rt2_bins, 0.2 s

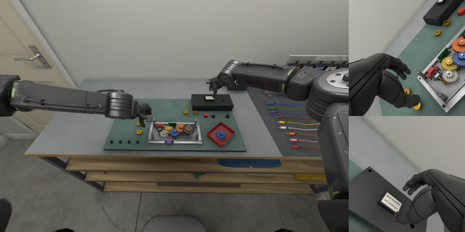R 691 -202 110, 0 1 -100, 100 -1 0, 44, tips 12 11 104, 20 67 105, 5 68 105, -8 34 56, -18 33 50. L 486 120 127, 0 0 -100, -98 19 0, 43, tips 13 -12 105, 20 -70 106, 5 -66 105, -9 -34 56, -18 -33 50. Base. Head 0 49. Camera 133 0 559, 66 0 -75, 0 -100 0

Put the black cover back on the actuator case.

0 128 128 127 128 128 127 116 128 128 128 128 128 128 128 128 128 128 128 128 128 128 128 128 157 127 128 128 128 138 128 126 128 128 130 128 128 130 128 128 128 128 128 128 128 128 128 128 128 128
